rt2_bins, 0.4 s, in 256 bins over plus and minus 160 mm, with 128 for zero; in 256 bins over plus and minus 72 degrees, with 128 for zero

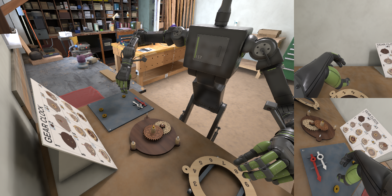R 423 -319 950, 1 0 -100, 89 45 1, 30, tips 15 24 124, 24 70 125, 6 69 125, -10 40 66, -21 39 60. L 564 307 1022, 60 -55 -58, -78 -24 -58, 45, tips 15 -17 124, 24 -77 125, 7 -77 125, -10 -40 66, -21 -39 60. Base. Camera 886 252 1362, -63 -55 -54, -67 75 2

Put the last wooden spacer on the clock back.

0 87 74 120 128 129 128 175 128 128 128 128 128 128 128 128 128 128 128 128 128 128 128 128 128 128 128 128 128 137 128 128 128 128 128 128 128 128 128 128 128 128 128 128 128 128 128 128
